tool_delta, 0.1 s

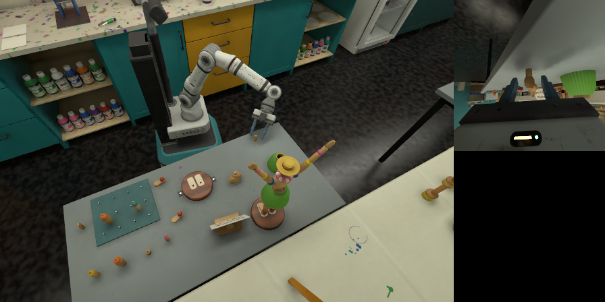R 161 908 736, -35 63 -69, 90 1 -44, 49. Base. Camera 1662, 1 82 57, 100 -1 0

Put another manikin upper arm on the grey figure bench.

R500500474500500500496 B500500500
